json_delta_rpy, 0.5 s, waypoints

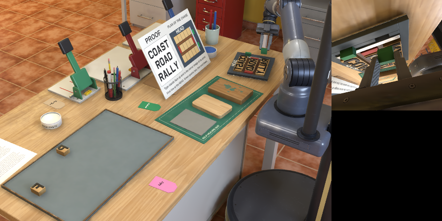R 371 -395 75, -19 62 -76, -97 -23 5, 29. Base. Camera -407 1691 1189, 45 -68 -57, -83 -55 0

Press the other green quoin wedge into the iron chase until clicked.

{"arm": {"position": {"x": 1.2, "y": -0.4, "z": -13.8}, "rotation": {"roll": -0.4, "pitch": 5.9, "yaw": -0.1}, "grip": 0.18}, "base": {"forward": 0.1, "left": 0.0, "turn_left": 0.0}}
